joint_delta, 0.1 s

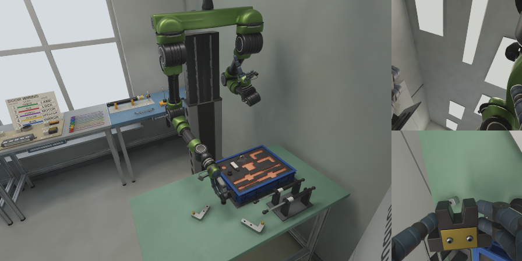R joints -8 -18 97 95 0 89, 520 -150 126, 62 14 -77, -77 -6 -63, 42, tips 0 -29 144, 12 30 146, -12 30 146. L joints -3 -49 141 158 -105 2, 182 126 638, 37 -37 85, -93 -9 37, 126, tips 0 75 145, 12 -74 147, -12 -74 147. Torso joints 782. Base. Camera 1182 -465 930, -82 25 -51, 33 94 -7

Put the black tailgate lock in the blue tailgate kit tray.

R506473543422389542485t500524492i500479495m500479494 B500500500
